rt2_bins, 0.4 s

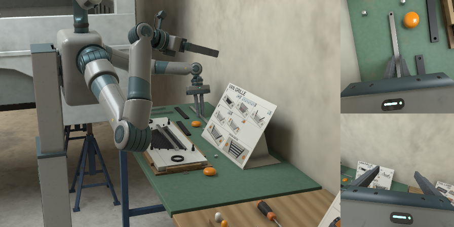R 435 -464 514, 95 15 -29, 17 -98 5, 128. L 716 278 5, -1 -34 -94, -100 5 0, 15. Base. Camera -173 -1973 816, 29 90 -32, 95 -30 -1

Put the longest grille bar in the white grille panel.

0 128 128 128 128 128 128 0 127 126 155 128 128 128 241 128 128 128
